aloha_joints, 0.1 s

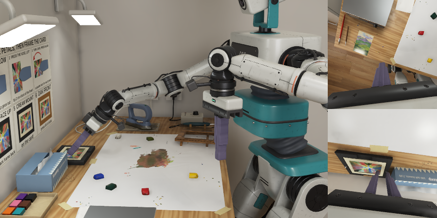R joints 56 28 -60 68 25 -65 60, 712 -278 51, 62 -19 -76, 34 94 3, 26. L joints 78 74 -65 123 -86 103 55, 360 330 208, 0 0 -100, 12 -99 0, 0. Torso joints 339. Base. Camera 803 1374 617, -26 -94 -24, -96 27 -1
[1.355, 1.300, -1.135, 2.144, -1.494, 1.793, 0.964, 0.00, 0.979, 0.489, -1.045, 1.180, 0.442, -1.127, 1.045, 0.20, 0.339, 0.000, 0.000, 0.000]

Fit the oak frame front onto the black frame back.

[1.356, 1.299, -1.135, 2.143, -1.493, 1.794, 0.965, 0.00, 1.021, 0.510, -1.065, 1.217, 0.482, -1.168, 1.046, 0.20, 0.338, 0.000, 0.000, 0.000]
